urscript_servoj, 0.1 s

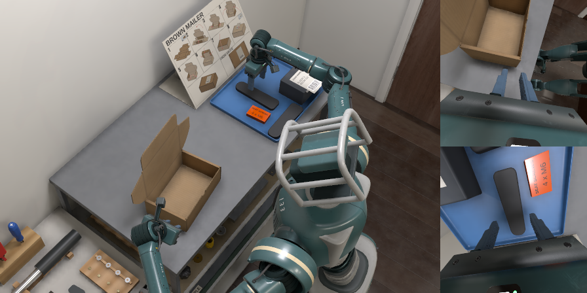R joints 79 71 -69 74 -97 99 11, 466 -528 91, 0 -1 -100, 16 99 -1, 66. L joints 69 63 -62 111 -68 74 -47, 420 176 120, 0 -62 -78, -100 1 -1, 26. Torso joints 297. Base. Camera -81 859 1666, 27 -53 -80, -88 -47 2
servoj([1.3762, 1.2377, -1.2096, 1.2884, -1.6877, 1.7219, 0.1884]) # right
rq_move(101) # right
servoj([1.2017, 1.1082, -1.0821, 1.9430, -1.1952, 1.2943, -0.8176]) # left
rq_move(194) # left
set_torso([0.297])
set_base([0.000, 0.000, 0.0000])

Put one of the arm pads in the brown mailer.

servoj([1.3444, 1.2468, -1.2161, 1.3015, -1.6828, 1.6859, 0.1930]) # right
servoj([1.2020, 1.1075, -1.0822, 1.9426, -1.1957, 1.2949, -0.8166]) # left
set_base([0.000, 0.000, -0.0002])
